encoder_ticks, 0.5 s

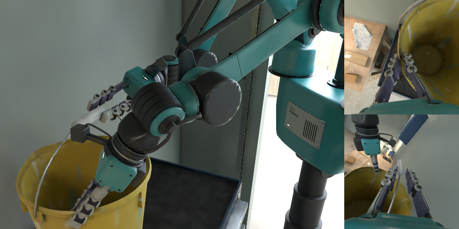R joints -17 52 141 85 20 -113, 796 151 1349, 80 60 -3, 55 -70 46, 25. L joints 13 65 112 20 61 -35, 877 294 1215, 54 -19 -82, -29 -96 2, 9. Torso joints 453. Camera 891 794 1652, -32 -83 -45, -93 36 0
1851,2643,3657,3019,2273,761,25,2195,2785,3322,2280,2740,1649,9,453

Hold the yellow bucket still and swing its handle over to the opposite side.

1911,2677,3573,2957,2363,1080,25,2193,2778,3330,2268,2730,1648,0,452
